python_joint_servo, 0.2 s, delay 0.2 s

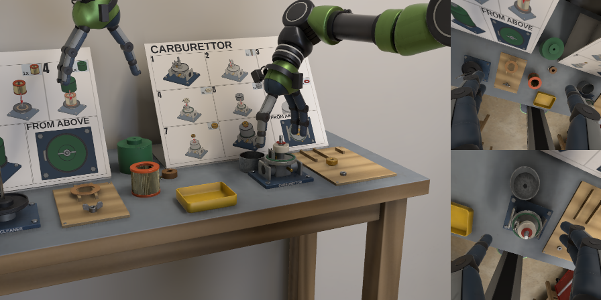R joints -6 15 76 41 -94 86, 541 -94 99, -1 2 -100, 21 -98 -2, 112, tips 0 -66 146, 12 64 147, -12 64 147. L joints 6 43 54 40 -98 88, 716 221 239, 4 0 -100, 0 -100 0, 126, tips 0 75 145, 12 -74 147, -12 -74 147. Torso joints 826. Base. Camera -308 627 423, 79 -54 -31, -57 -82 -1
right.servo_j([-0.111, 0.264, 1.318, 0.718, -1.646, 1.500])
right.gripper.move(0.112)
right.move_thumb(0.000, -0.066, 0.146)
right.move_index(0.012, 0.064, 0.147)
right.move_middle(-0.012, 0.064, 0.147)
left.servo_j([0.112, 0.747, 0.950, 0.706, -1.706, 1.539])
left.gripper.move(0.126)
left.move_thumb(0.000, 0.075, 0.145)
left.move_index(0.012, -0.074, 0.147)
left.move_middle(-0.012, -0.074, 0.147)
torso.move(0.826)
base.move(0.000, 0.000, 0.000)

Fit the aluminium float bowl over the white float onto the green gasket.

right.servo_j([-0.101, 0.267, 1.312, 0.730, -1.653, 1.491])
right.gripper.move(0.080)
right.move_thumb(0.000, -0.048, 0.146)
right.move_index(0.012, 0.046, 0.147)
right.move_middle(-0.012, 0.046, 0.147)
